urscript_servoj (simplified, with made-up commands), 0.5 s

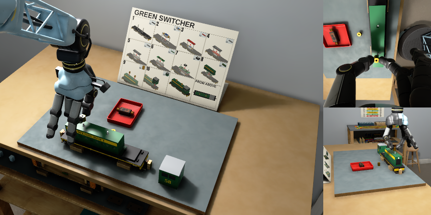R joints 82 37 52 108 -36 53 -166, 517 -429 148, 1 -1 -100, -89 46 -2, 10, tips 0 -20 175, 30 95 176, 0 13 178, -30 108 170. Torso joints 506. Camera -246 -617 857, 75 -5 -66, -2 -100 5
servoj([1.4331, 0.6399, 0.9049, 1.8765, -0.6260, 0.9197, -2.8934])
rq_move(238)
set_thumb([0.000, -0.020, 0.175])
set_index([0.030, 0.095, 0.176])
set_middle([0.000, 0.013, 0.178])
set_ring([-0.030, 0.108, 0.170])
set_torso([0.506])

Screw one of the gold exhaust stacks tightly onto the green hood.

servoj([1.4639, 0.6529, 0.9360, 1.8888, -0.6543, 0.9228, -2.8760])
rq_move(255)
set_thumb([0.000, -0.012, 0.173])
set_middle([0.000, 0.002, 0.173])
